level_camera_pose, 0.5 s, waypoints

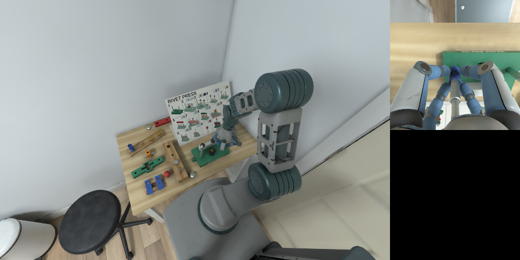R 162 719 463, -1 100 2, -95 -2 31, 34, tips 0 -26 157, 26 0 158, 0 27 158, -26 0 157. Base. Head -28 52. Camera 794, 0 79 62, 100 0 0
R541680366499600502405498531034t500500500i500500500m500500500r500500500 B500500500 E500500

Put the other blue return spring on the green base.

R539654366499600502405498531035t500499500m500500499 E501500
